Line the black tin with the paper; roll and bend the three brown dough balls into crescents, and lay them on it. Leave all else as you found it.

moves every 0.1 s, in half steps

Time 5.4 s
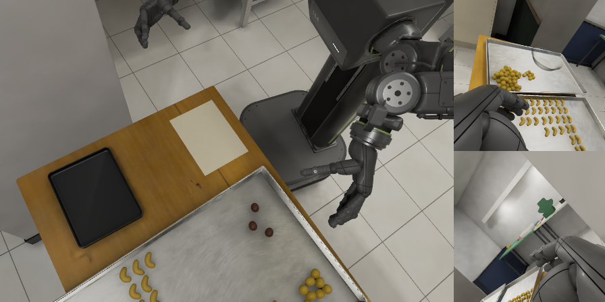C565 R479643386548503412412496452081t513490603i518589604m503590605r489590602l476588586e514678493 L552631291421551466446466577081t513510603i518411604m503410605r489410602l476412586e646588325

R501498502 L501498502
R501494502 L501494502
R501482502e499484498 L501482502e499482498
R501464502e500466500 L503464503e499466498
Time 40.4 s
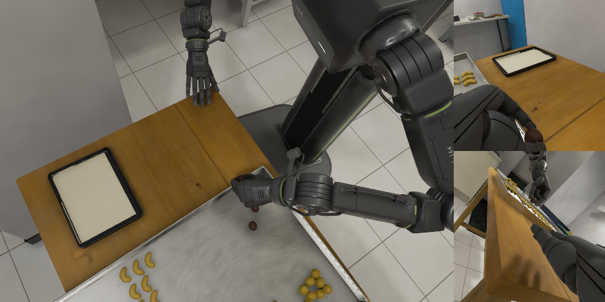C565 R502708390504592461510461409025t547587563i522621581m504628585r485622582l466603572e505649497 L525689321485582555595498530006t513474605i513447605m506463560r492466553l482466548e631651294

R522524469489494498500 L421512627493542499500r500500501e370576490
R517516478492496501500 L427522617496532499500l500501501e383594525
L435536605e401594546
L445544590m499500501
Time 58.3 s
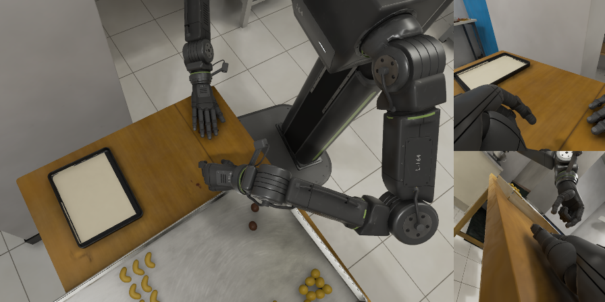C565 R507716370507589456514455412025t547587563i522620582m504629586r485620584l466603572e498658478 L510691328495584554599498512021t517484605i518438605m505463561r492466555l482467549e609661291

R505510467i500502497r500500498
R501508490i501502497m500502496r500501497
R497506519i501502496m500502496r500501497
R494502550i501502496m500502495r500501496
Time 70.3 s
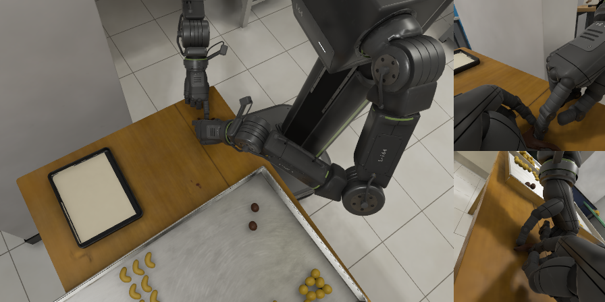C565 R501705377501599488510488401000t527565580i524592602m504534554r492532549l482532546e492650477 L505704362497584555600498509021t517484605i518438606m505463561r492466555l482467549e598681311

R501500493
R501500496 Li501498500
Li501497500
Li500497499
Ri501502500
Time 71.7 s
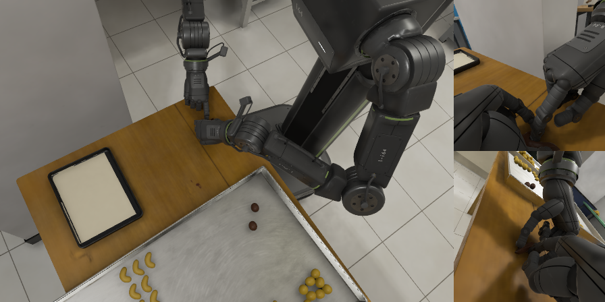C565 R501705376501599488510488401000t527565580i525593602m504534554r492532549l482532546e492650476 L505704362497584555600497509015t517482605i519446606m505463561r492466555l482467549e598681311

Li498504498
Lt500496500i497497499
R502498501i499500500 Lt500495500i497493499
L503500500t500497500i498493499
Li500491499
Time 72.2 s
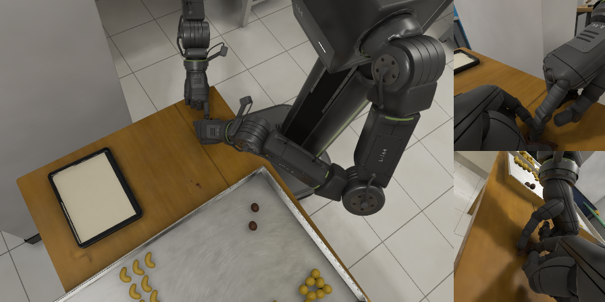C565 R501705376501599488510488401000t527565580i524593601m504534554r492532549l482532546e492650476 L505703362497584555600497509014t517480605i515442604m505463561r492466555l482467549e598681311

Li503492501
Ri500499500 Li505496502
Lt499500499i504506501
Li502508501
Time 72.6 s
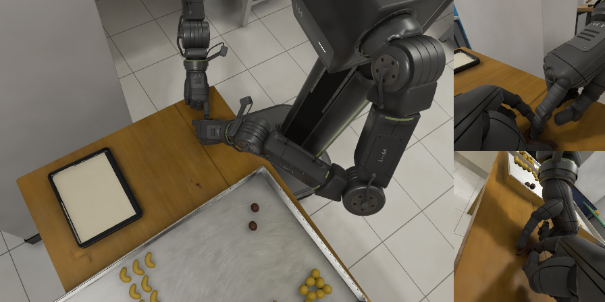C565 R501705376501599488510488401000t527565580i524592602m504534554r492532549l482532546e492650477 L505704362497584555600497509017t518480605i520437606m505463561r492466555l482467549e598681311

R500500506 Lt498500499i499506500
R499498513 Lt498499499i498502500
R500498524
R499496531 L502498501t498498500i498501499
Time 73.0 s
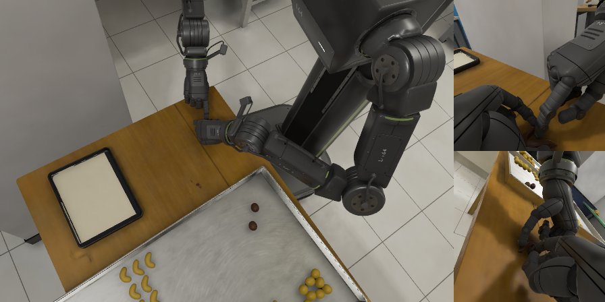C565 R500705378501599488510488401000t527565580i524592602m504534554r492532549l482532546e493649478 L505704362497584555600497509015t516480604i519442606m505463561r492466555l482467549e598681311

R500492537 L502494501t500499501i498501499
R497488540 L502488501t501499501i497502499
R498478538 L502478501i499501500
R497472537 L502472501t501500500
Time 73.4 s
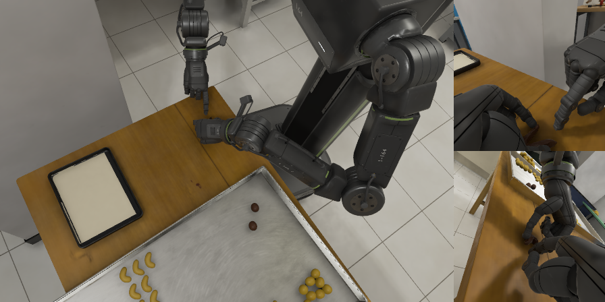C565 R500703384501599488510488401000t527565580i524592602m504534554r492532549l482532546e494646485 L505702362497584555600497509014t516480605i516443605m505463561r492466555l482467549e598681311

R498472530 L502472501i502500500
R499478523 L501478498
R502486513 L501486498i501500500
hold
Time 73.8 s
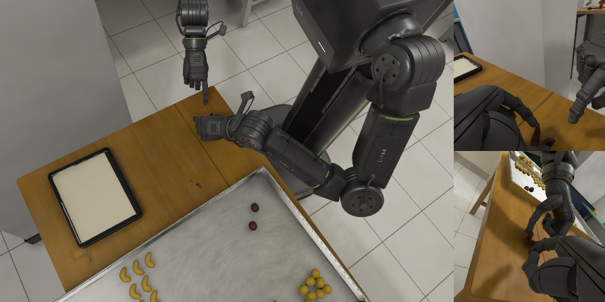C565 R499699389501599488510488401000t527565580i524592602m504534554r492532549l482532546e495643489 L505698362497584555600497509015t517480605i518442605m505463561r492466555l482467549e597680310

R502498501
L502498501
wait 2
L502500504
L502502507
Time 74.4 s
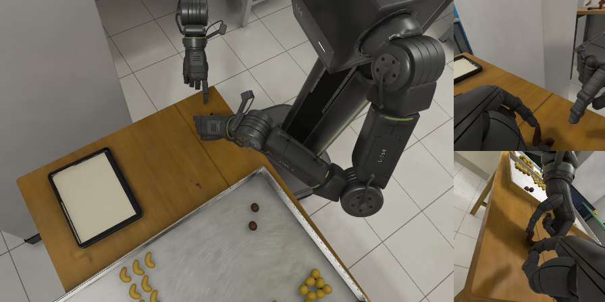C565 R499699389501599488510488401000t527565580i524592602m504534554r492532549l482532546e495642489 L505698362497584555600497509015t517480605i518442605m505463561r492466555l482467549e596680310

L501504514
L501506517
L500510518
L500512518
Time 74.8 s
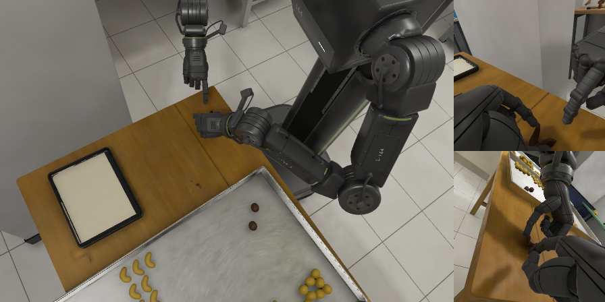C565 R499699389501599488510488401000t527565580i524592602m504534554r492532549l482532546e495642489 L505699365497584555600497509015t517480605i518442605m505463561r492466555l482467549e596681312

L500516516
L499516513
L501516508
L500512506
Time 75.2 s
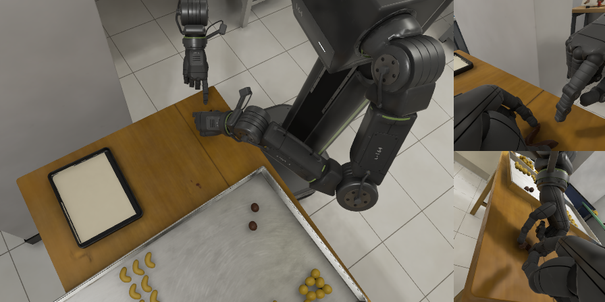C565 R499699389501599488510488401000t527565580i524592602m504534554r492532549l482532546e495642489 L505702367497584555600497509015t517480605i518442605m505463561r492466555l482467549e596683314

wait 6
L503498500
hold
hold
Lt501503500i500497500
hold
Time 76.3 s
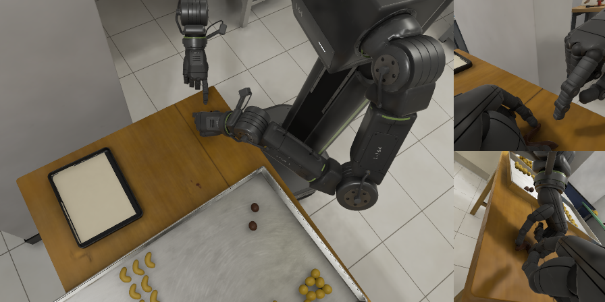C565 R499699389501599488510488401000t527565580i524592602m504534554r492532549l482532546e495642489 L505703368497584555600497509016t517481605i518441605m505463561r492466555l482467549e596683315

Lt500502500
hold
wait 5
L501500496
L501500493
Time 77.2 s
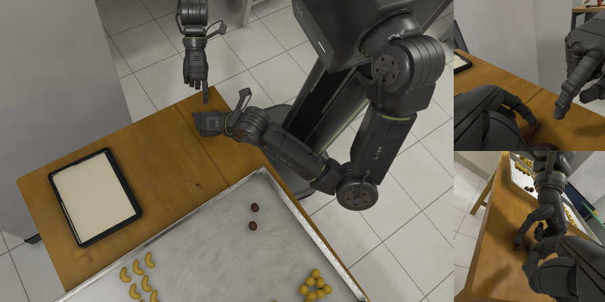C565 R499699389501599488510488401000t527565580i524592602m504534554r492532549l482532546e495642489 L505703367497584555600497509019t517483605i518439605m505463561r492466555l482467549e596683314

L501500490
L502502489499500502500
L502504491
L502504494
